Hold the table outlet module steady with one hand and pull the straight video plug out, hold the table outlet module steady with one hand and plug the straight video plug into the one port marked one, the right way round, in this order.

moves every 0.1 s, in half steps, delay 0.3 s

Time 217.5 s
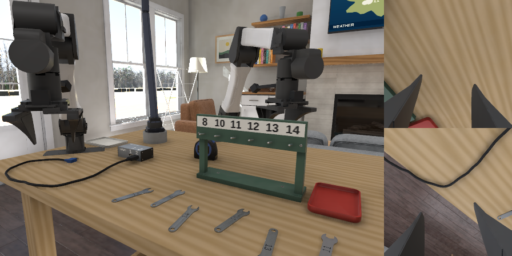C510 R423533388501600502595499530075 L563535433499600500595501531075

hold
R504498507496496498500
R513494518491492494500
R520494540486484490500
R527494566483476487500
R537492590475468482500
R544494609473462479500
R548502623471460476500
R549510629471462476500
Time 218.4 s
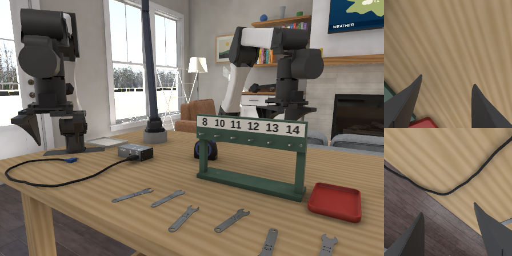C510 R425534397502600500593498536075 L563535433499600500595501531075

R549514629469464477500
R546516627469464479500
R544516625467466481500
R543518626469466479497
R540520626470468481500
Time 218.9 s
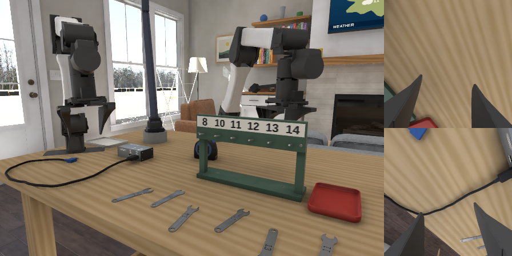C510 R431535423514598489581495559075 L563535433499600500595501531075

R539524624472472482500
R539532612475476482500
R536542596478484483500
R530548568483494487500
R522550536488502491500
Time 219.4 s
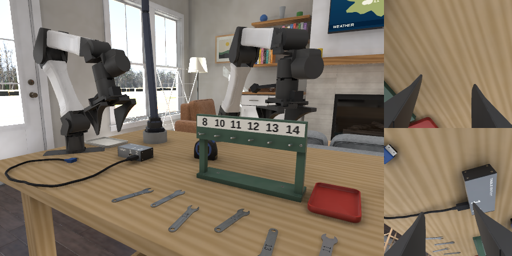C510 R438538449529594481560497580072 L563535433499600500595501531075

R521540511491508494500
hold
hold
hold
hold
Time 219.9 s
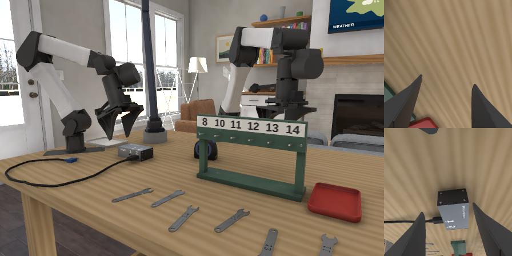C510 R441546459534591477555500583072 L563535433499600500595501531075

R507514496502502499500
R510522496505500497500
R519534493507500496500
R527546490509500495497
R532550487507500493500
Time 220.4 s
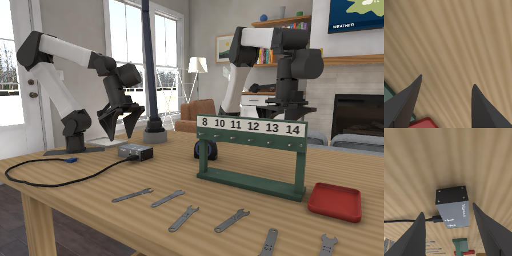C510 R442546458535591476557500582072 L563535433499600500595501531075

R535550488
R531542490
R528534492
R522524494
hold
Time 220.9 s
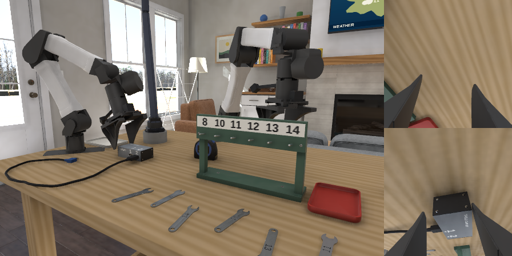C510 R445553456535591479558497581069 L563535433499600500595501531075

R510512496
R505510497501498497460
R502510499502498499460
R499510498503498501460
R497510499503498501490
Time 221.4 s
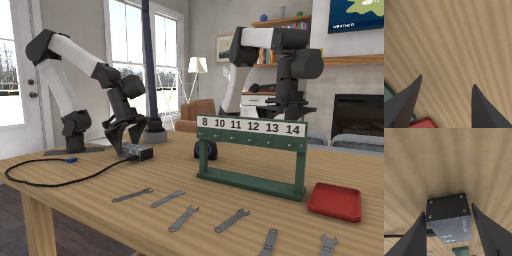C510 R448555455538590479557495582067 L563535433499600500595501531075

R497510499503498501490
R497510499501498502490
R499508498
R510498494501496497500
R522488486499492494500
R529486475497482492500
R535486465497474492500
R540486454497462492500
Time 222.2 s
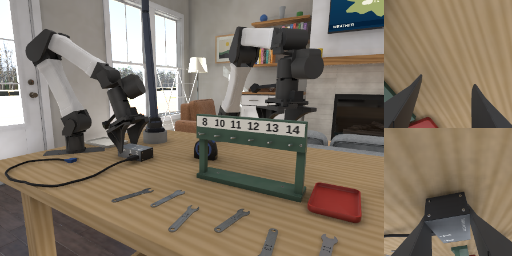C510 R448555455538590479556495582055 L563535433499600500595501531075

R542486446496450490500
R545486444496442490500
R544488445495436491500 L497498499
R537490449497432495500 L485494495496500500500
R530494453501430497500 L467486492489500502497
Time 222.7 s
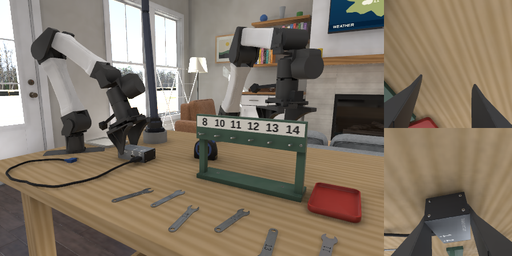C510 R451555448541590485544495589055 L563535433499600500595501531075

R525496456502428499500 L443482491487500501500
R521498459503430501500 L414478490484502501496
R517498463503434501500 L389470488482502497500
R516500469504440500500 L374466486478502495496
R512500478504450500500 L364466485477500493500
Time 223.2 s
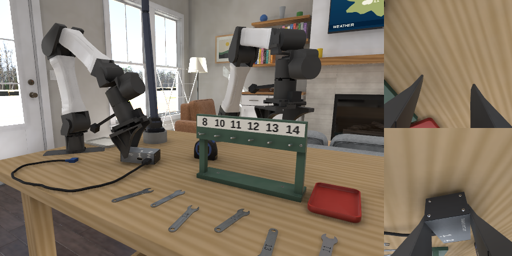C510 R455554438543590498514496599055 L558535432498600499596502529068

R509502488504460500500 L358468487475498494496
R502510499 L355460479474498495500
R497518507504480500517 L354454473470496497496
R496520512 L356462476477494498500
R496518512506490499515 L356470481483494496497
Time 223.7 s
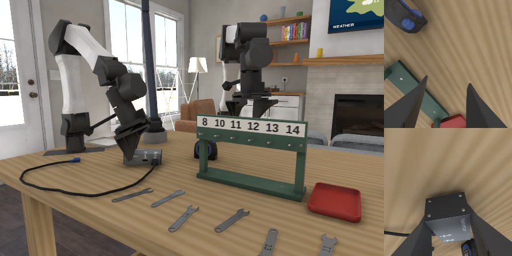C510 R457554433542590507490496599055 L534530431500599489598503522060

R498508508503494493500 L356472481485494495500
R499496503499496487500 L356484483489494493496
R500490500500496477500 L357498489493494493500
R500484496499498468500 L360508490493494493497
R500480493502498457500 L365518483489494493500
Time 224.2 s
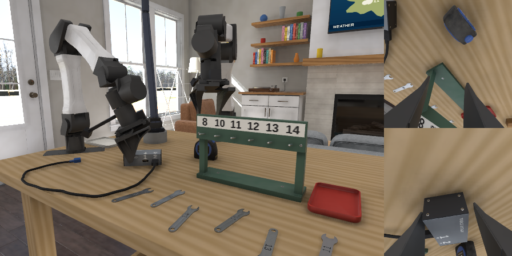C510 R456556434542590511485495599074 L507524428499597478598505517049

R501480494503496449500 L373532473485494495500
R502482499505494443500 L396568473489494493500
R503482501505492440500 L421602476496494490500
R507478503504490441500 L449620475499494491500
R511476503501490445500 L469622477501494490500
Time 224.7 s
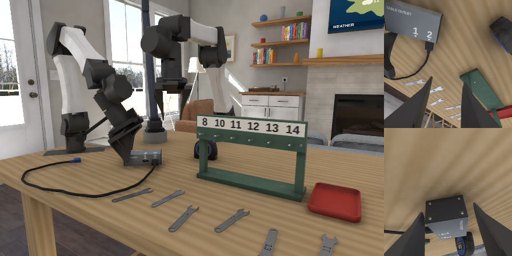C510 R453554433557581511487496599074 L482527427501596473599503514046

R514476501499490453500 L487608482
R515478502497490462500 L493584485
L494556487498496497500
L495536489
hold
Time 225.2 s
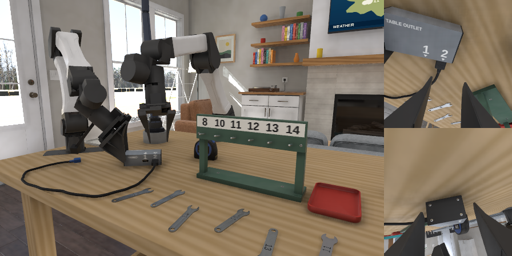C510 R452553433575565514485496599074 L476544425506597475599498516046

hold
R506508499498500497500 L503532493504500500497
R510520496499504503500 L508540490506504501495
R514526496 L506552487508506505500
R516528495500504504460 L502564485508510505500
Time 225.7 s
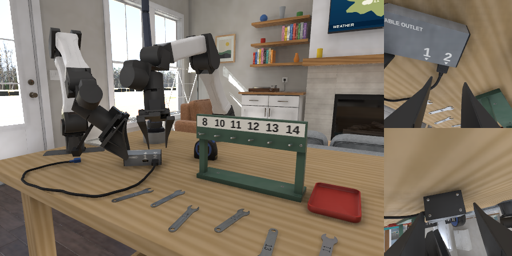C510 R454551433578560516483497598074 L475545424505596473599500516043

R512524497500504504460 L501566483506512506500
R507518496499504503460 L497562483
R502516496498504504490 L495550489505510504500
R501516497498502504490
R499516498498502504490 L499528494
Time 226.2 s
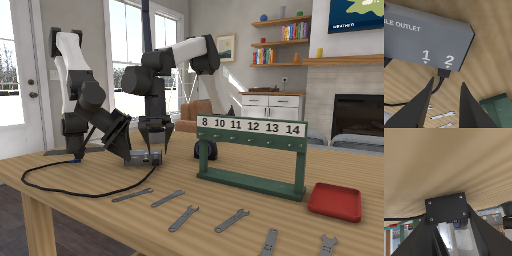C510 R456553432578560515483497599055 L476551421502597474599502513041

hold
hold
hold
hold
R488520503501504509500 L506512491497502499500
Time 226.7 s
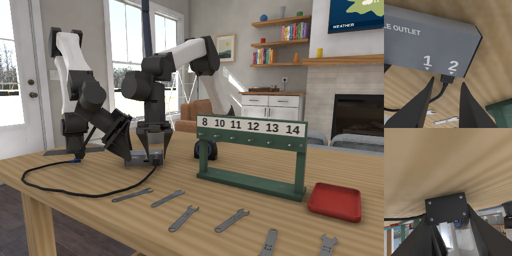C510 R456553432579560515484497599055 L475552420499597474599503511041

R476526508505506516500 L512506485492500498496
R463538516509508523500 L514522489495500496500
R449554524514508531500 L517542494499500494500
R436566533517510539500 L516544495
R425576542521512546500 L513544494
R421578544
hold
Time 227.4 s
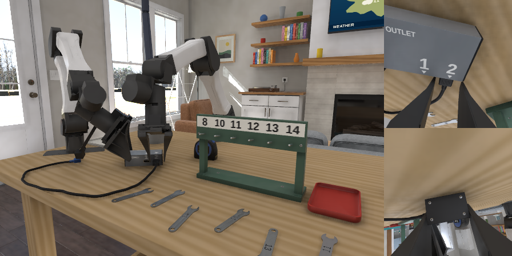C510 R456553432578561514485497599055 L476555420500596473599503511037

R423576543521510546500 L509524492
L510522494500500496463
hold
hold
hold
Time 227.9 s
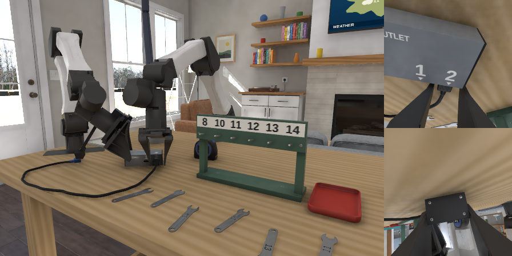C510 R455554432578561514485497599055 L476557420500596472599503511026

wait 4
R415580569532504548500 L506488445477494500504
R406586596540500550500 L498454393453488508500
R399588619549494552500 L498428348434480510500
R393588639557490554500 L502406309417476514500
R388588654562488555500 L504388281405470514500
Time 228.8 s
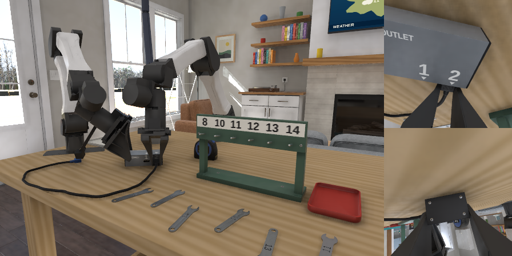C510 R455554433578561515484496599055 L475556419499596471599504511019

R385588665568486557500 L509372259395466516500
R384586670570484556500 L510364249390464516500
R384582670570484556500 L512360246388464517500
L510360254392464520500
R387578656566492558500 L510392348431476514500
R398578617552502555500 L493470488488498503500
R410576579540510553500 L476528590533516496500
R414574555532516551500 L473554643557524493500
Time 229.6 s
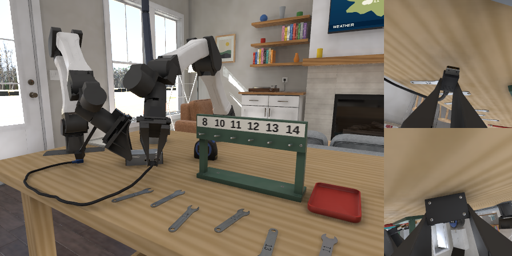C510 R455555436577561521478495597055 L477546392500578438597516520019

R418576542527520551500 L478566674569528490500
R416578543527520551500 L486558652561522493500
R416580543 L498540612
hold
hold
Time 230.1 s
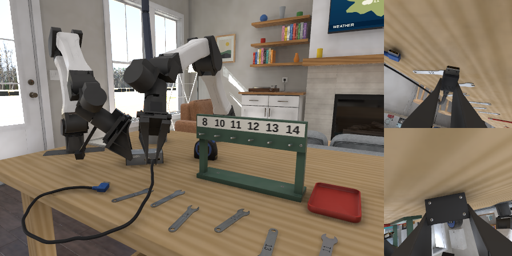C510 R455554434577560519479497598055 L473549402497586449598512515019

hold
hold
hold
hold
hold
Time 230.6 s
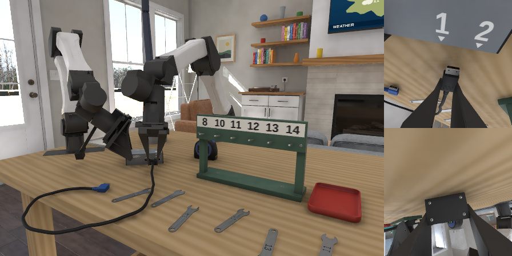C510 R455554434578560518479497598055 L473553412497592461599508512019

R419578536524520551500 L490506511506502499490
R421576525520522551500 L477510509505504497500
R423576524519524549500 L469514514511508495500
L460516520515510493500
L460522527516508492500
L469522538
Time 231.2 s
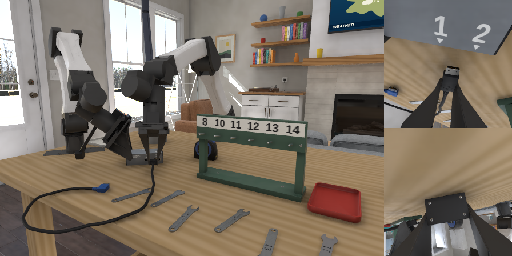C510 R455554434578560518480497598055 L472553412497592462599508511019

L479506539512502497500
L482486532504500502500
L487480520499498506500
R420578526
L492480510
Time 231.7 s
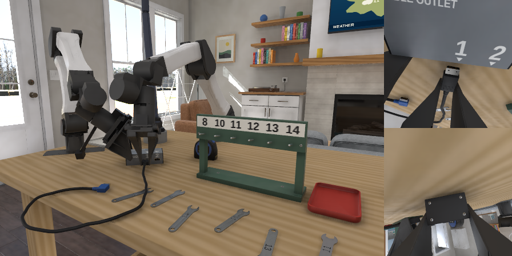C510 R455554434578560517481496598055 L467554416498594466600505507019

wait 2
L492472510499500506500
R420580526 L496474517502500503500
R420580526517520551500 L498474520504500502500
L500476523
L499476524507498503500
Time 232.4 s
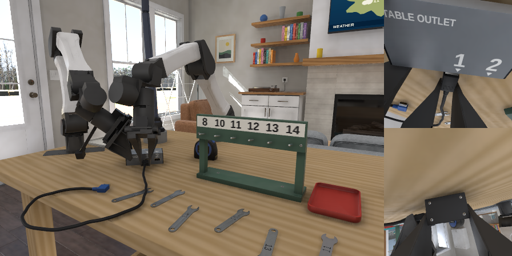C510 R455554434578560517481496598055 L467555417499595468600504508019

L498476527507500503500
L497480549515502502500
L497488568524504501500
L499510559525504499500
L503532550525504494500
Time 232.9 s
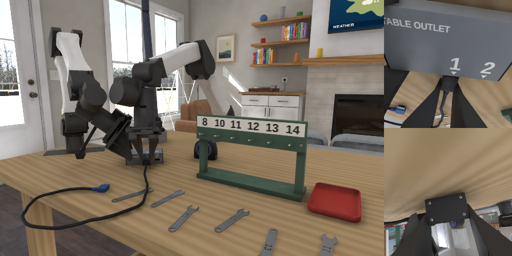C510 R455554434578560517482496598055 L468556419500596471600503508019

L503540547
L502542546525504494500
L503544547
L503546547525504491500
L505542546
L501538544523504495500
L476512534516504507500
